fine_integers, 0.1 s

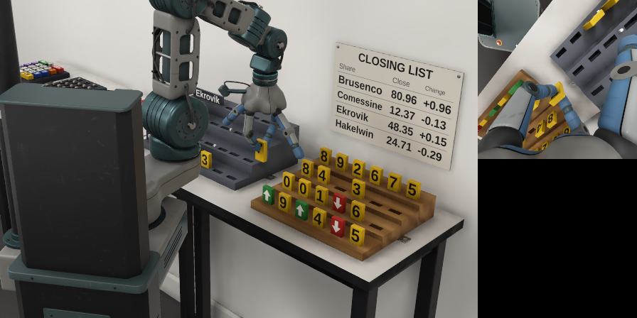R 432 -222 83, 3 4 -100, 82 -58 0, 8, tips 0 -14 158, 124 0 138, 0 13 158, -124 0 138. Base. Camera -1149 -449 764, 90 16 -41, 18 -98 1
43193,-22209,8325,-27729,-14355,-711,783,0,-1417,15756,12385,0,13777,0,1266,15829,-12387,0,13775,0,0,0

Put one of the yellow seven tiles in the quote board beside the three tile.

44671,-16945,6898,-27671,-14363,-771,0,0,-974,15527,12390,0,13770,0,580,15488,-12390,0,13770,1,0,-2
